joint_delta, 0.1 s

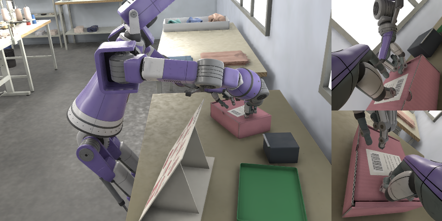R joints 115 18 -122 63 150 -40 -73, 573 -4 870, 0 4 -100, 8 100 5, 0, tips 28 62 104, 21 42 63, 6 40 64, -10 38 59. L joints 55 49 -61 127 -13 -45 55, 497 65 917, 59 -14 -80, -66 49 -57, 14, tips 15 -26 124, 15 -66 126, 6 -44 74, -10 -40 66. Torso joints 439. Base. Camera 246 -1370 1579, -3 90 -43, 100 1 -5

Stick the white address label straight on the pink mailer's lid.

R497497498497499502500500t499500502i500499501m500499500r500500500 L557509449492524520433500t500500500i499499500m500500499r500500500 B500500500
